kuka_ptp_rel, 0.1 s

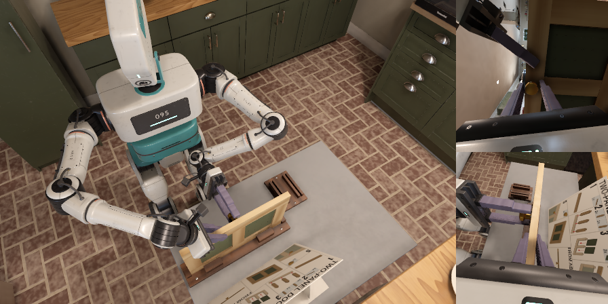R joints 103 20 -98 66 -53 69 -51, 560 13 259, -2 55 -84, 100 4 0, 19. L joints 87 21 -117 125 -12 -109 -145, 533 75 259, 100 4 -1, 0 -21 -98, 42. Torso joints 337. Base. Camera 848 -90 1171, -50 24 -83, 46 89 -2

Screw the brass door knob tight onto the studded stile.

R: GRIP(0.0)
L: PTP_REL {A1 -3.23, A2 1.31, A3 3.19, A4 0.04, A5 -2.47, A6 1.09, A7 8.30}
